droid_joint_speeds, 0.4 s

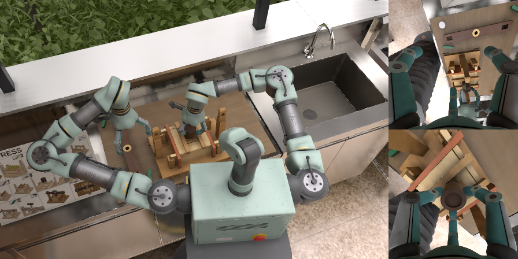R joints 103 0 -100 97 -108 85 -54, 428 116 174, 7 12 -99, 57 -82 -6, 45, tips 0 -30 146, 26 15 146, -27 15 146. L joints 115 72 -85 128 -117 137 45, 325 343 306, 0 0 -100, 80 60 0, 127, tips 0 72 146, 62 -36 147, -62 -36 147. Torso joints 401. Base. Camera -394 163 1352, 57 -4 -82, -7 -100 0

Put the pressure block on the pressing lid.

[-0.02, 0.00, -0.02, 0.00, -0.02, -0.02, 0.01, 0.79, 0.000, 0.000, 0.000, 0.000, 0.000, 0.000, 0.000, 0.000, 0.000, 0.00, 0.00, 0.00, 0.00, 0.00, 0.00, 0.00, 0.10, 0.000, 0.000, 0.000, 0.000, 0.000, 0.000, 0.000, 0.000, 0.000, 0.000, 0.000, 0.000, 0.000]
